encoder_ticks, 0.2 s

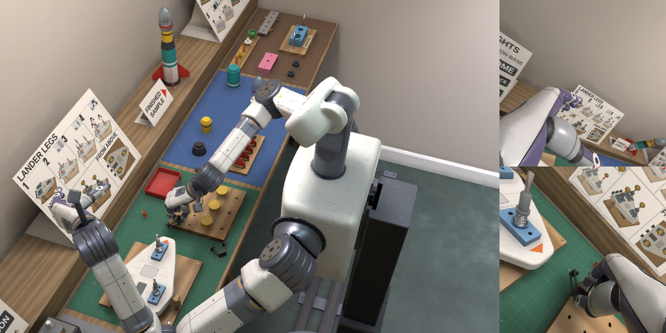R joints 64 40 -101 106 23 -55 77, 516 -111 885, 0 1 -100, 97 24 0, 0, tips 15 39 124, 17 53 126, 6 45 63, -10 42 56, -22 41 51. L joints 45 35 4 113 71 -86 86, 564 222 1358, 21 -94 -26, -93 -27 26, 96, tips 15 12 123, 21 -106 124, 4 -106 125, -13 -107 122, -28 -104 102. Torso joints 819. Camera -85 924 2364, 23 -65 -72, -94 -34 1
2777,2508,899,3255,2314,1418,2927,0,15,39,124,17,53,126,6,45,63,-10,42,56,-22,41,51,2559,2451,2098,3331,2852,1066,3026,96,15,12,123,21,-106,124,4,-106,125,-13,-107,122,-28,-104,102,819

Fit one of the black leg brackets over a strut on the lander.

2828,2565,844,3245,2383,1587,2766,0,18,51,120,18,41,121,6,45,63,-10,43,55,-22,42,51,2558,2451,2098,3332,2851,1066,3026,96,15,12,123,21,-106,124,4,-106,125,-13,-107,122,-28,-104,102,819
